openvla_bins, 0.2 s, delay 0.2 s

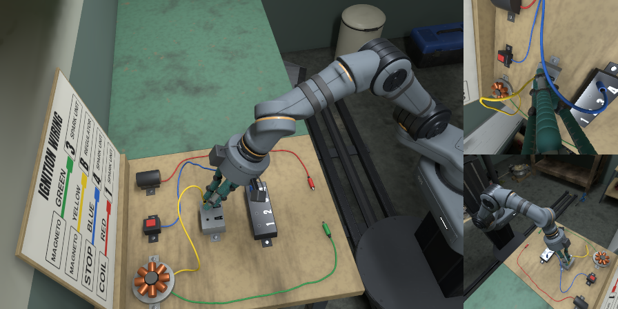R -51 113 955, -45 61 65, 32 -57 76, 14. Base. Camera 870, -5 -63 -78

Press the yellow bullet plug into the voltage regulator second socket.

128 128 128 128 128 128 50 128 128 128
